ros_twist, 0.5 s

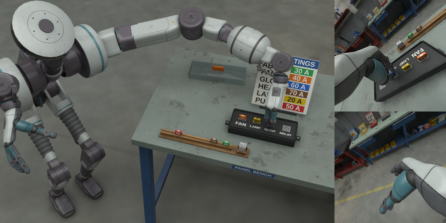R 570 -280 332, 70 41 -59, 22 -90 -37, 119, tips 21 -14 152, 30 130 154, 6 130 155. L 839 648 77, 12 4 -99, -54 84 -4, 3, tips 21 -48 153, 33 -71 154, 8 -72 154. Base. Camera 1579 -543 1494, -54 44 -72, 64 77 -1

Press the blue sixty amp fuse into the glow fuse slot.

right_twist: {linear: {x: 0.000, y: 0.000, z: 0.000}, angular: {x: 0.00, y: 0.00, z: 0.00}}
right_gripper: {position: 0.119}
right_thumb: {thumb_x: 0.000, thumb_y: 0.000, thumb_z: 0.000}
right_index: {index_x: 0.000, index_y: 0.000, index_z: 0.000}
right_middle: {middle_x: 0.000, middle_y: 0.000, middle_z: 0.000}
left_twist: {linear: {x: 0.000, y: -0.002, z: -0.009}, angular: {x: 0.00, y: -0.01, z: -0.04}}
left_gripper: {position: 0.000}
left_thumb: {thumb_x: 0.000, thumb_y: 0.000, thumb_z: 0.000}
left_index: {index_x: 0.000, index_y: 0.000, index_z: 0.000}
left_middle: {middle_x: 0.000, middle_y: 0.000, middle_z: 0.000}
cmd_vel: {linear: {x: 0.000, y: 0.000}, angular: {z: 0.000}}
